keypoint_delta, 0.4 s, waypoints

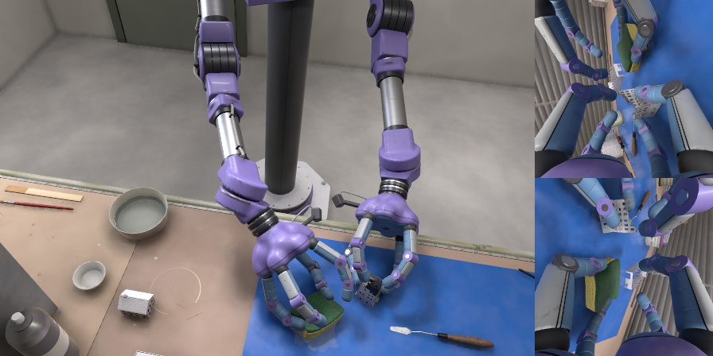R 118 765 332, 59 48 -65, -28 -63 -73, 83, tips 0 -53 179, 50 0 179, 0 50 179, -56 7 180. L 227 761 385, -29 33 -90, -60 67 44, 49, tips 0 38 178, 31 0 176, 0 -31 175, -37 -2 178. Camera 825, 1 76 65, 100 -2 0

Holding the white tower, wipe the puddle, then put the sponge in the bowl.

R496504506499497498501503504t500502500i499500500m500499500r505493499 L500501500503497498497503502t500496499i500500500m500500500r506506498
